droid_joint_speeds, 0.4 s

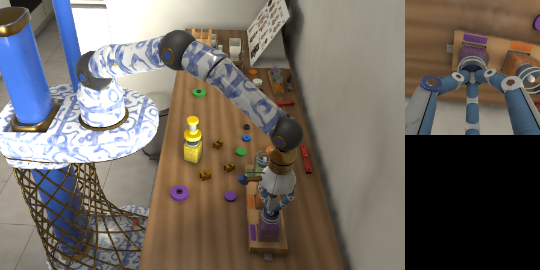R joints 28 58 -6 59 6 63 -104, 581 -315 143, 0 0 -100, 35 94 0, 7, tips 0 -12 146, 11 6 146, -9 5 146. Torso joints 580. Base. Camera 415 -1000 943, -3 77 -63, 100 4 1

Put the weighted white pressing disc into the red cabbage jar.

[0.00, 0.06, 0.01, 0.00, 0.00, -0.06, 0.00, 1.00, 0.000, 0.000, 0.000, 0.002, 0.001, 0.002, -0.003, 0.001, 0.001, 0.000, 0.000, 0.000, 0.000]
